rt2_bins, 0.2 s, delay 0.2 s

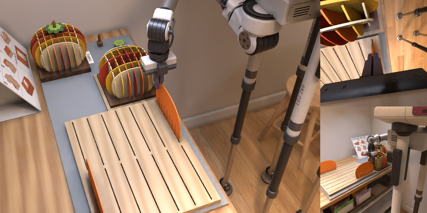R 559 -73 128, 0 0 -100, -100 -2 0, 2. Base. Camera 926 901 1016, -26 -68 -69, -94 35 1

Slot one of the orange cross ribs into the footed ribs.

0 133 122 162 128 127 141 255 128 128 128
